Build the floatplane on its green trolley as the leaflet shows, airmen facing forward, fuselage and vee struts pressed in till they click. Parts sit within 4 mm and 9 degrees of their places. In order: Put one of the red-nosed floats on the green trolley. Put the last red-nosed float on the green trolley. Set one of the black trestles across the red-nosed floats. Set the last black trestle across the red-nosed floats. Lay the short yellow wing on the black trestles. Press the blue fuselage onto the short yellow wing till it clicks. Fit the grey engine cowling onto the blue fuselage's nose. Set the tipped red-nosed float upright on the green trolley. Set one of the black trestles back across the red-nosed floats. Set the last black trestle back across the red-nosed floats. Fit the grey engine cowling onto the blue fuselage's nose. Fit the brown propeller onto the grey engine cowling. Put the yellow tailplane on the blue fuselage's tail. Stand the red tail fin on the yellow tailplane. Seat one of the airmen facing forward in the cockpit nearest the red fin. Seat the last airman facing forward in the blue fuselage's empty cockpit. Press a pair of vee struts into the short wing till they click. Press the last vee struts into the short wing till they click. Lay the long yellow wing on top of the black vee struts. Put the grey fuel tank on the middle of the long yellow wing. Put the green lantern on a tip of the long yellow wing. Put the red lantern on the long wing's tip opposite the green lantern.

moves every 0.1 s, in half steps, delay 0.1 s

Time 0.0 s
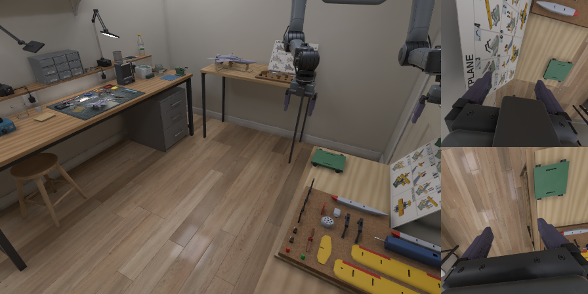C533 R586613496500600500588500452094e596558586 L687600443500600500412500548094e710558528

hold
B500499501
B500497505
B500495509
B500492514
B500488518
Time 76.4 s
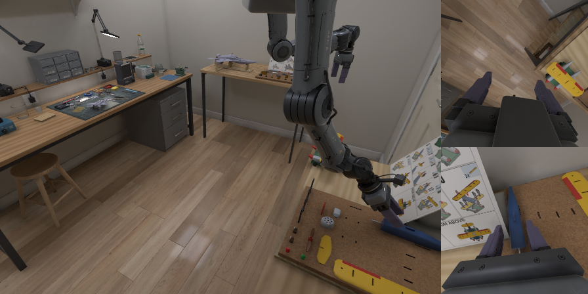C533 R647655386565564460447501415049e554558388 L655600568500600500500500400094e570558548

hold
hold
hold
R500514500
R500526500
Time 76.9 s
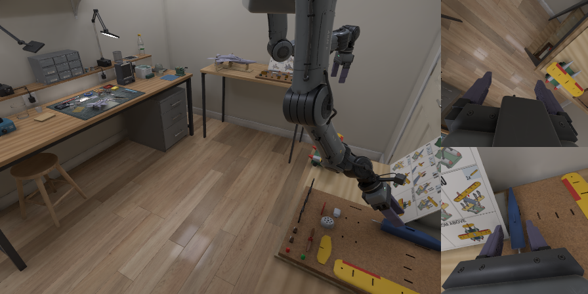C533 R647655386565564460447501415049e553558388 L655600568500600500500500400094e570558548

R501534503503500499500
R502538501
R500536500501500498500
R500532500
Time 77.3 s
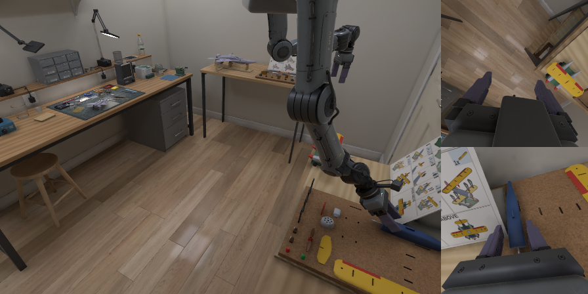C533 R647663386566564461447502415049e560559396 L655600568500600500500500400094e570558548

R500524500
R500514500502500501500
R500506500
R499502497500500500500
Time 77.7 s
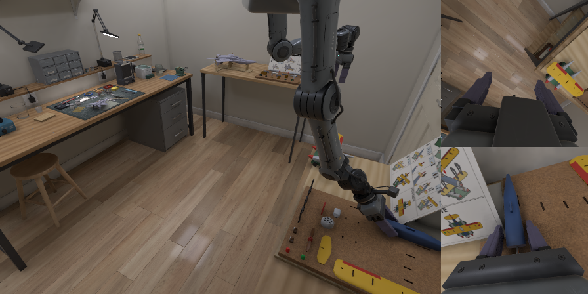C533 R647667386566564461447503415049e563559399 L655599568500600500500500400094e570558548

hold
R500500500500500500460
R500500500500500500460
R500500500500500500460
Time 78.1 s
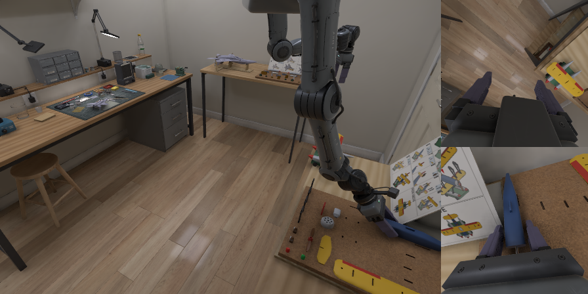C533 R647668386566564461447503415049e563559399 L655600568500600500500500400094e570558548

hold
R500500500500500500460
R500500500500500500490
R500500500500500500490
R500500500500500500490
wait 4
R500500500500500500512
hold
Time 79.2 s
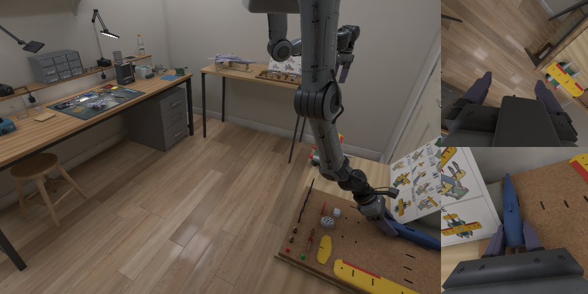C533 R647668386566564461447503415037e563559399 L655600568500600500500500400094e570558548

hold
hold
hold
hold
R500492500
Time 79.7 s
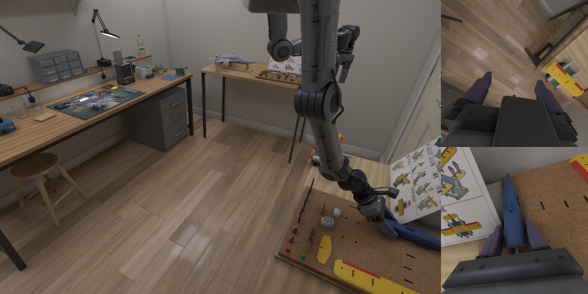C533 R647668386566564461447503415049e563559399 L655600568500600500500500400094e570558548

R500480500
R499470497
R500464500
R500464500
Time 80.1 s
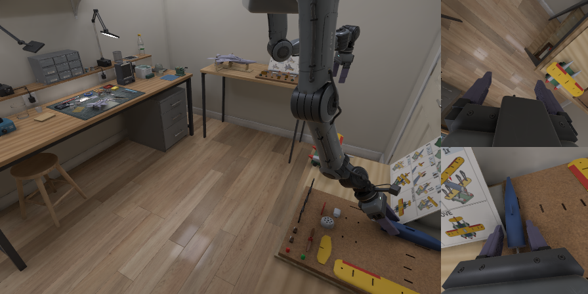C533 R647663386566564461447503415049e558559393 L655600568500600500500500400094e570558548

R500466500e471496477
R500472500
R499480502
R501488498
